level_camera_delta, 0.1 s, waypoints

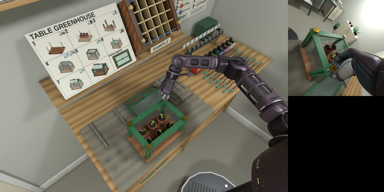R 126 735 554, -14 99 6, -36 1 -93, 16, tips 13 23 104, 20 52 105, 4 51 105, -9 36 47, -18 35 43. Base. Camera 926, 1 80 60, 100 -2 0

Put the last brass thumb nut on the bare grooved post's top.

R500503500500500500485t500513496i499495498m500491496r500499500l500500500 B500500500
